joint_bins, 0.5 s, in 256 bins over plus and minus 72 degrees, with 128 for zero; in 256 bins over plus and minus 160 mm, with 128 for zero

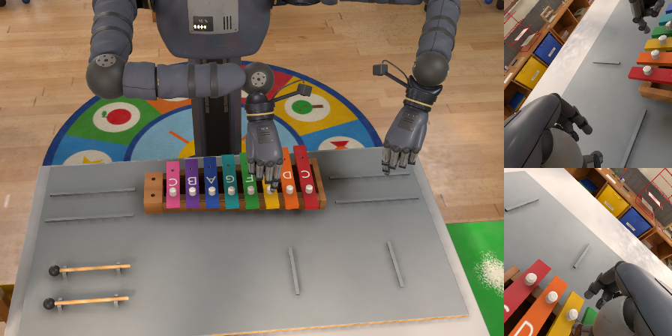R joints 86 4 -91 94 49 -86 87, 518 110 110, 0 0 -100, 100 10 0, 21, tips 15 22 125, 15 74 127, 6 43 80, -10 41 66, -21 39 59. L joints 107 79 -110 102 101 -50 -14, 522 375 140, 0 0 -100, -84 55 0, 14, tips 15 -27 124, 15 -68 126, 6 -43 74, -10 -40 66, -22 -39 59. Torso joints 634. Camera 1476 -10 1104, -70 6 -71, 7 100 1

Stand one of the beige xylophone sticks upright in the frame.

128 128 128 128 128 128 128 255 128 110 126 135 144 125 129 178 153 128 127 128 128 128 128 128 128 128 128 128 128 128 37 128 128 128 128 128 128 128 128 128 128 128 128 128 128 128 128
